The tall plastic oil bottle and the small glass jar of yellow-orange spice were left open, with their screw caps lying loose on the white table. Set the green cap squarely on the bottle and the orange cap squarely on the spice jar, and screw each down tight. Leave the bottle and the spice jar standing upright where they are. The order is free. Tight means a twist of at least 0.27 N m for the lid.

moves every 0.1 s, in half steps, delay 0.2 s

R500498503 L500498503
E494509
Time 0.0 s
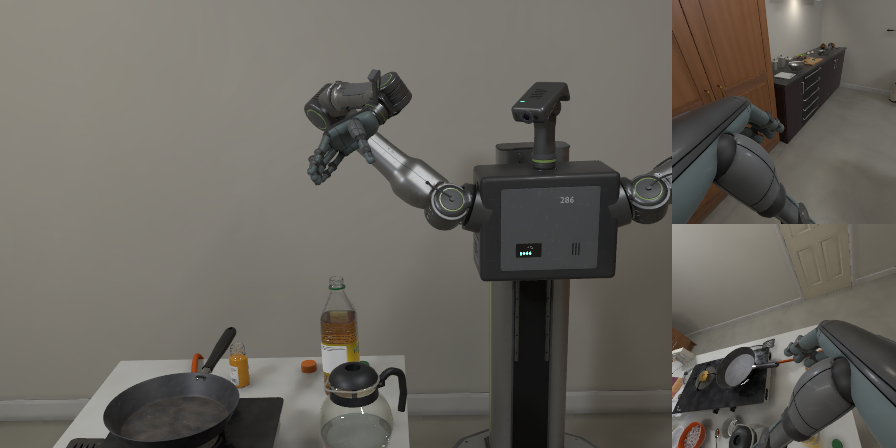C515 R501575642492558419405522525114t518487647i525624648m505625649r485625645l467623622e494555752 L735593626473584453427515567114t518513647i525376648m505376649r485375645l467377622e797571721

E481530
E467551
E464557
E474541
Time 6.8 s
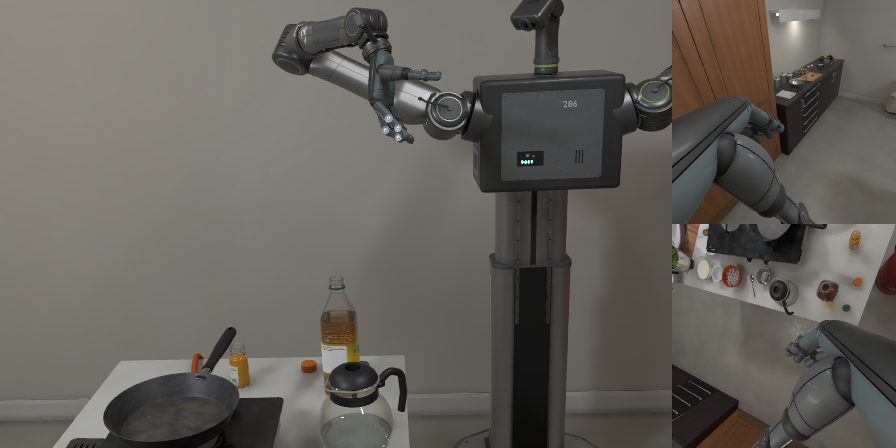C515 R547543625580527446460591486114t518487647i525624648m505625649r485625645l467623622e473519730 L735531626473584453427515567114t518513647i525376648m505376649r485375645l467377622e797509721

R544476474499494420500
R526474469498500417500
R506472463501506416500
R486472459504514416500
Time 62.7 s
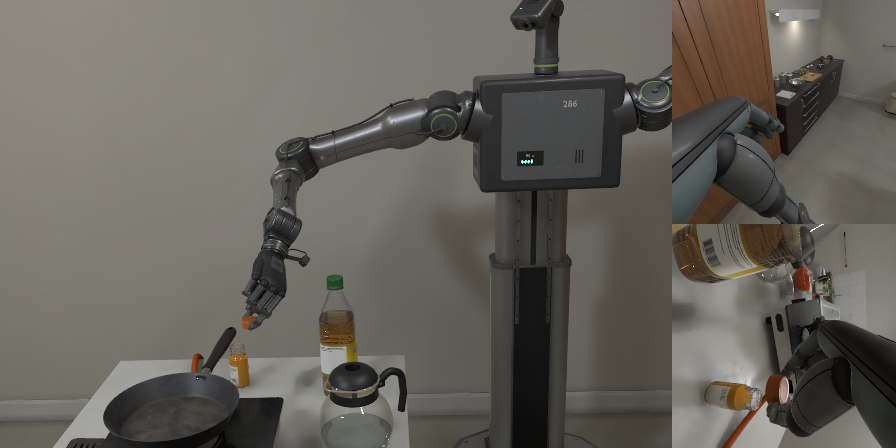C515 R441663635440577479533500406018t517531648i518580649m508554574r488551567l474550561e471594749 L735531626473584453427515567114t518513647i525376648m505376649r485375645l467377622e797508721

R485522497
R494512498
hold
hold
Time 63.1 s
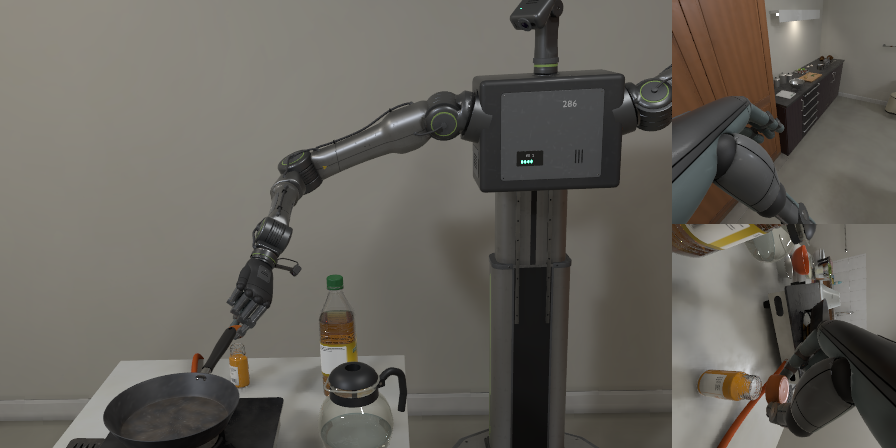C515 R435667633439577482528500404018t518531648i518580649m508554574r488551567l474550561e473600747 L735531626473584453427515567114t518513647i525376648m505376649r485375645l467377622e797508721

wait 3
R502498504
hold
hold
R503496502
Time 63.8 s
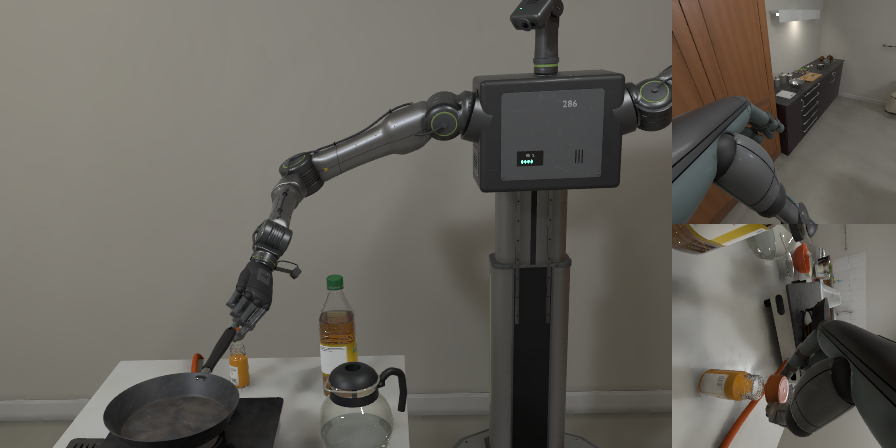C515 R435668633438577482528500404018t519531648i518580649m508554574r488551567l474550561e473601747 L735531626473584453427515567114t518513647i525376648m505376649r485375645l467377622e797508721

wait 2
R502504501
R501512503
R502518504
R503518502
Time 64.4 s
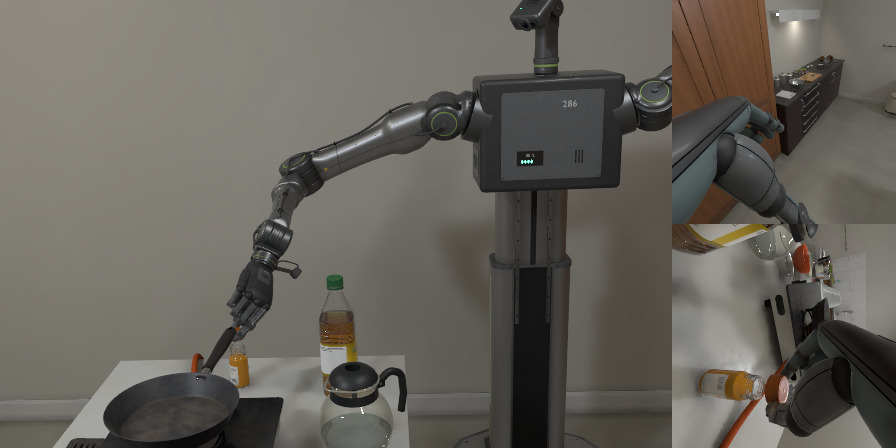C515 R435668633438577482528500404018t519531648i518580649m508554574r488551567l474550561e473602747 L735531626473584453427515567114t518513647i525376648m505376649r485375645l467377622e797508721

R502514501
R502512501
R502508501
R502506504
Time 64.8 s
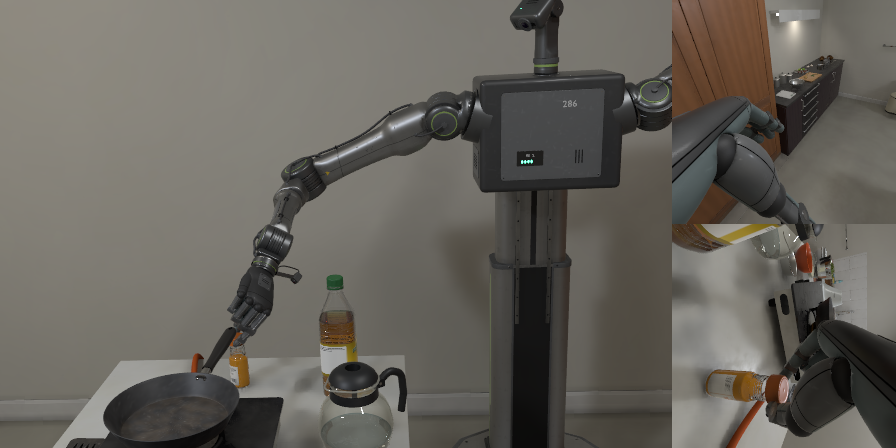C515 R435671633438577482528500404018t519531648i518580649m508554574r488551567l474550561e475605746 L735531626473584453427515567114t518513647i525376648m505376649r485375645l467377622e797508721

R501502503
R499502504t503535487
R499500502
R501500498
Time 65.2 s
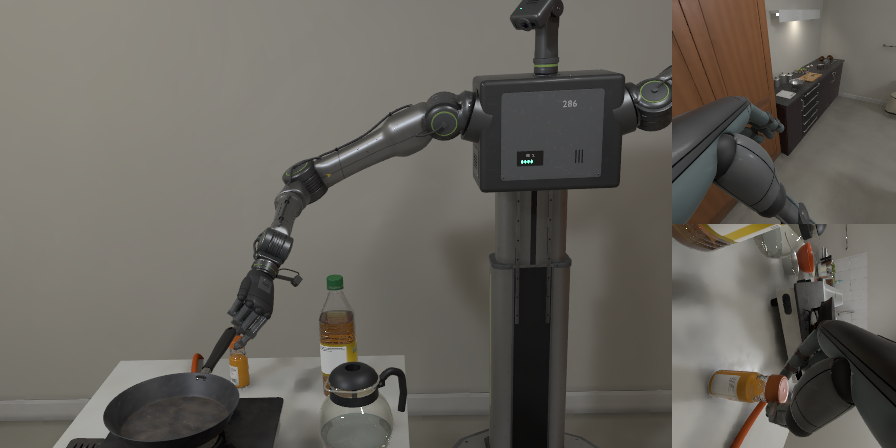C515 R435673633438577482528500404018t519531648i518580649m508554574r488551567l474550561e475606746 L735531626473584453427515567114t518513647i525376648m505376649r485375645l467377622e797508721

R503500499
R506500502
R504500505
R504502505
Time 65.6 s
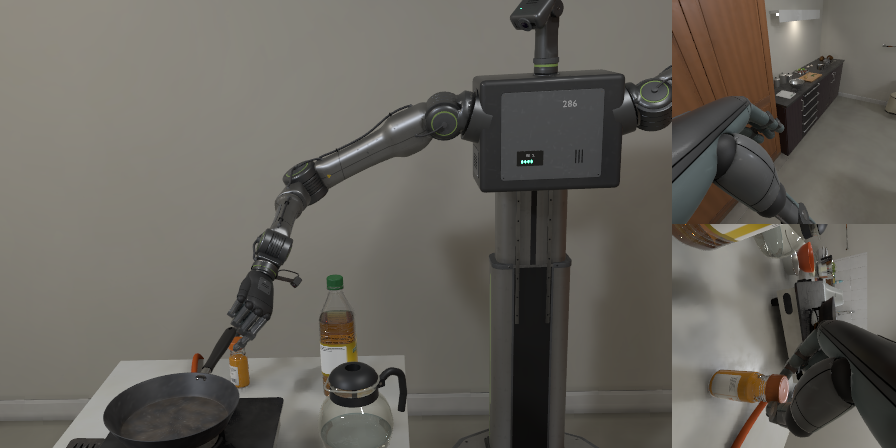C515 R435673633438577482528500404018t519531648i518580649m508554574r488551567l474550561e475607746 L735531626473584453427515567114t518513647i525376648m505376649r485375645l467377622e797508721

R502506504
R501508503
R500510500
R500508500
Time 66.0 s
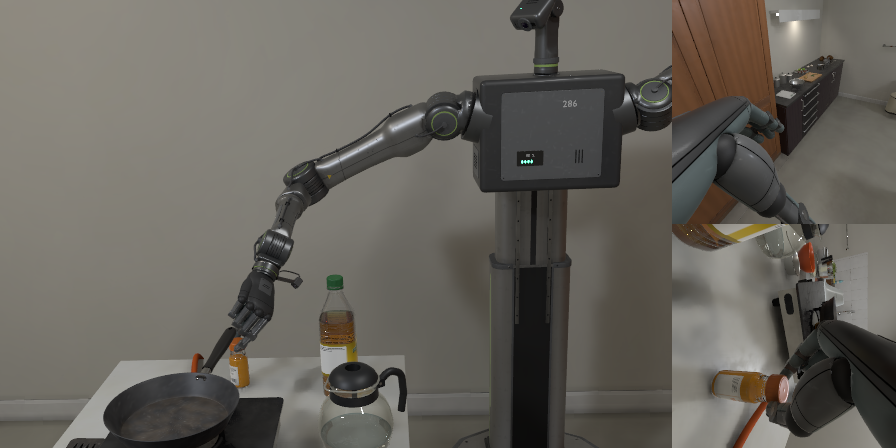C515 R435674633438577482528500404018t519531648i518580649m508554574r488551567l474550561e476608746 L735531626473584453427515567114t518513647i525376648m505376649r485375645l467377622e797508721

R500506500
hold
hold
hold
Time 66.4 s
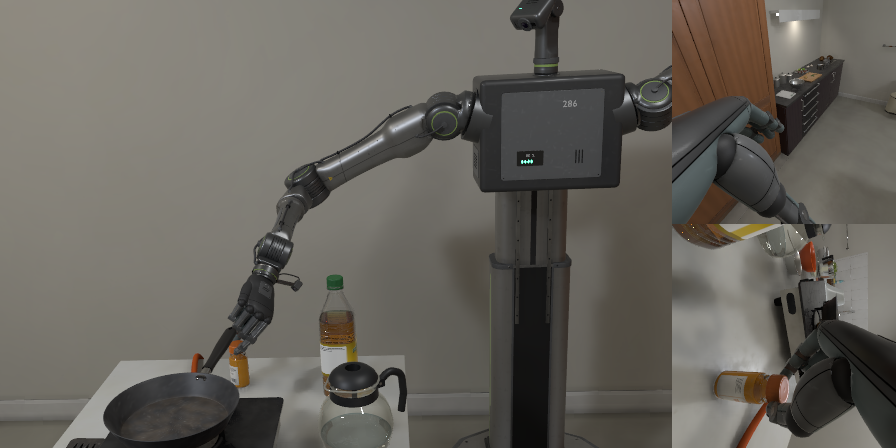C515 R435676633438576482528500404018t518531648i518580649m508554574r488551567l474550561e476609746 L735531626473584453427515567114t518513647i525376648m505376649r485375645l467377622e797508721

hold
Rt501518495i503482495
Rt501500500i500499500
Rt500499500i500501500
hold
Rt501500500i500501500
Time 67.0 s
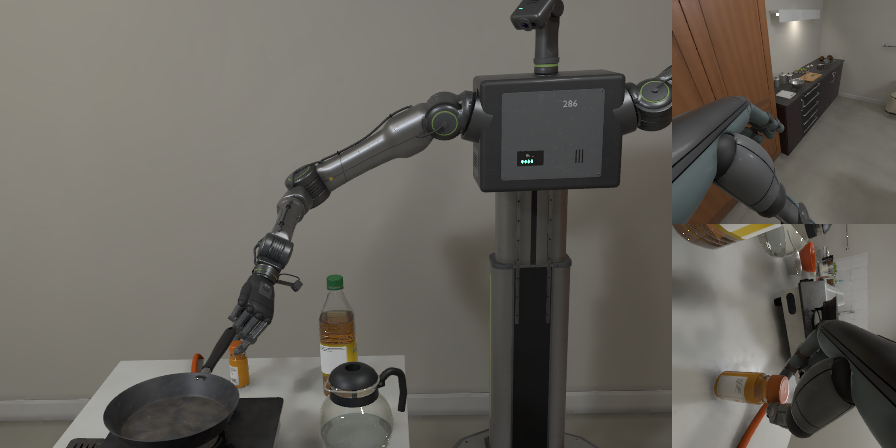C515 R435676633438576482528499404021t517529648i517581649m508554574r488551567l474550561e477609746 L735531626473584453427515567114t518513647i525376648m505376649r485375645l467377622e797508721

R501498503i500501500
Rt501496500i500505500m500500501r500500501
Rt501492500i501509500m500499506r500499502l500500503
Rt500493500i500506500m500499507r500498507l500498504
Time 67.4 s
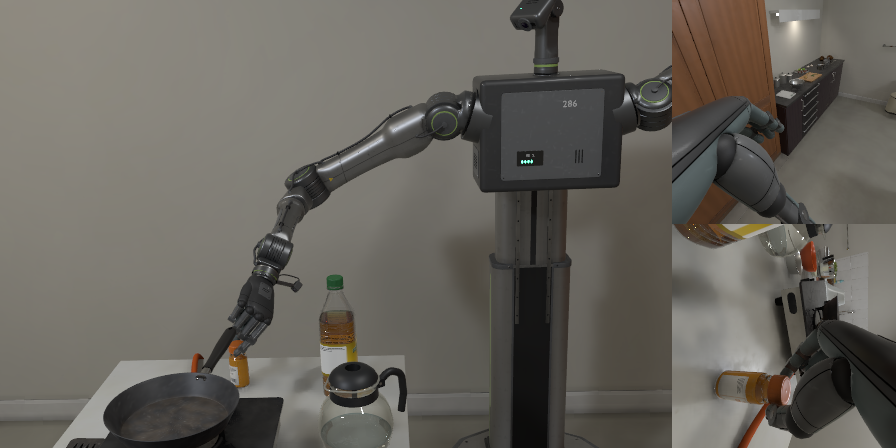C515 R435676633438577482528500404023t518527648i517583649m508554574r488551567l474550561e477609746 L735531626473584453427515567114t518513647i525376648m505376649r485375645l467377622e797508721

Rt500497500i501502500m500500507r500498505l501497507
Rt500501500i500499500m500500507r500497505l501499504
Rm500499506r500498504l500501504
Rm500499505l500500502
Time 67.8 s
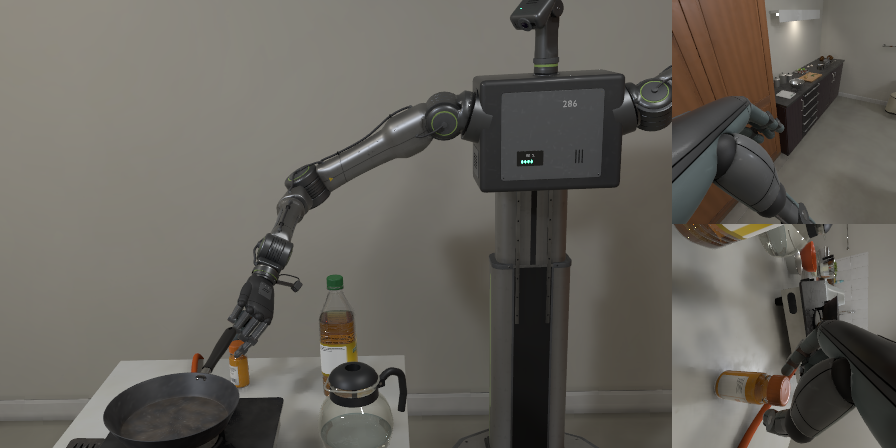C515 R435676633438577482528500404032t518521648i518589649m508553583r488548573l474547567e477609746 L735531626473584453427515567114t518513647i525376648m505376649r485375645l467377622e797508721

Rr500500503l500500502
R503486502
R508464503r500501502l501500501
R514446505
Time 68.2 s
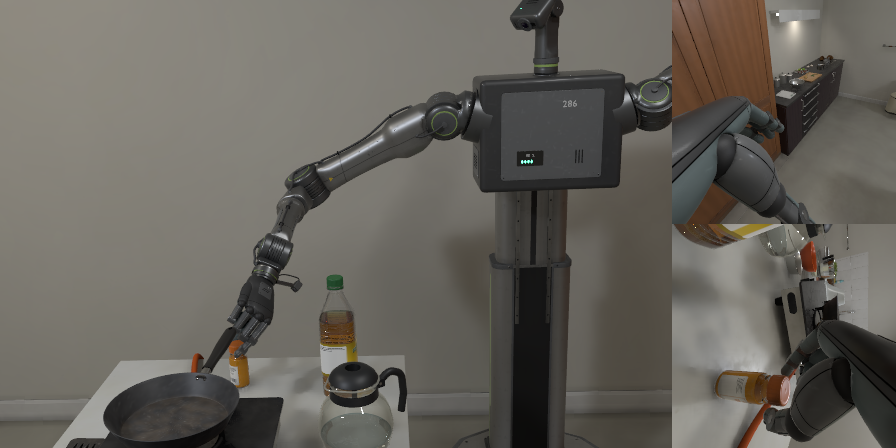C515 R435676633438577482528500404030t518523648i518589649m508552588r488547577l474548569e476609746 L735531626473584453427515567114t518513647i525376648m505376649r485375645l467377622e797508721

R520442506l501499501
R519454508
R513472506
hold
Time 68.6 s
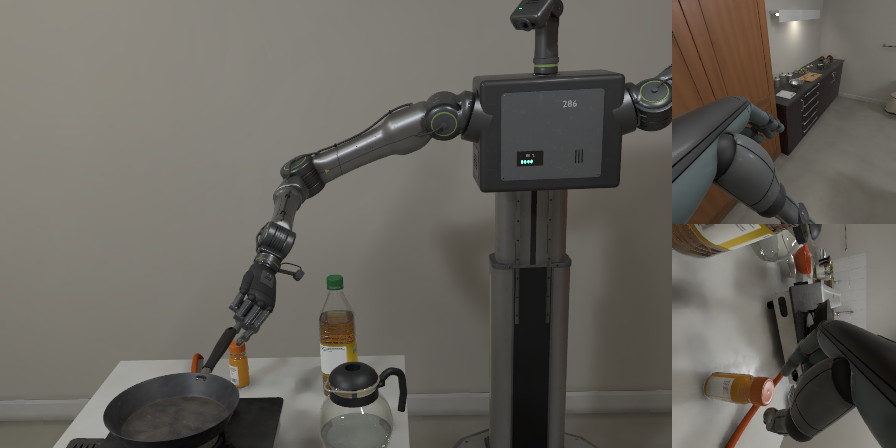C515 R438667633438576482528500404030t518523648i518589649m508552588r488548578l475547571e473600748 L735531626473584453427515567114t518513647i525376648m505376649r485375645l467377622e797508721

hold
hold
hold
Rt499496501i501505501m499500505
Rt499486502i501512502m498505526
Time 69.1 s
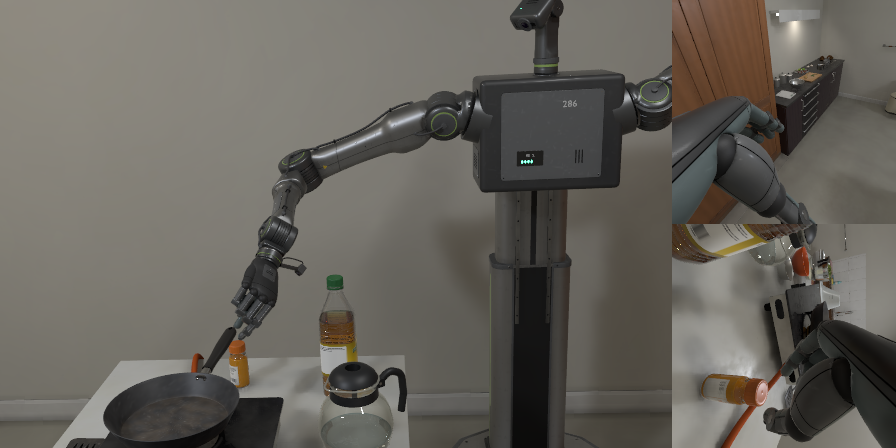C515 R438666634438577482528500404030t518523648i518589649m508552588r488548578l475547571e472599748 L735531626473584453427515567114t518513647i525376648m505376649r485375645l467377622e797508721

Rt500475501i504526501m498532552
R502498501t500471498i508528498m499560553
Rt500478497m501560533
Ri506510498m502543510
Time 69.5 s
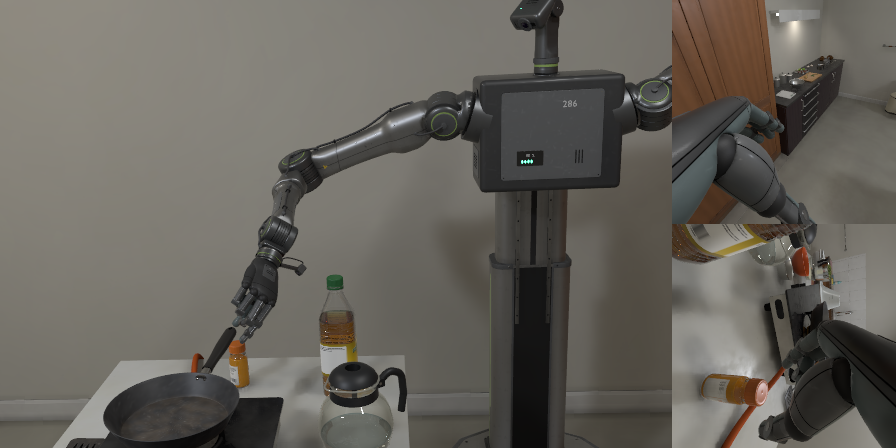C515 R438666634438577482528500404079t518499649i522614651m506579639r488548578l475547571e472599748 L735531626473584453427515567114t518513647i525376648m505376649r485375645l467377622e797508721

Ri503504499m502521501
hold
hold
R501496498505500496500t500504501i500501500m500499500
